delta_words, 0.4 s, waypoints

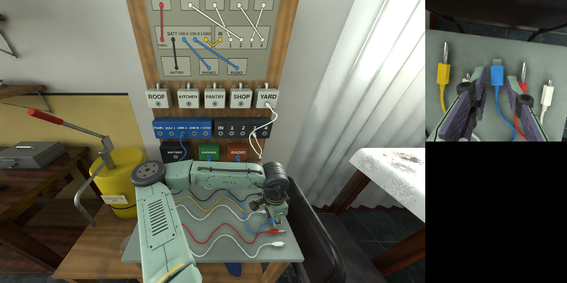R 239 552 302, 24 97 3, 12 0 -99, 27. Base. Head 0 33. Camera 582, 0 54 84, 100 0 0

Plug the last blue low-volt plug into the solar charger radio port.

R down 8 tipaway 0 close 27 E500500
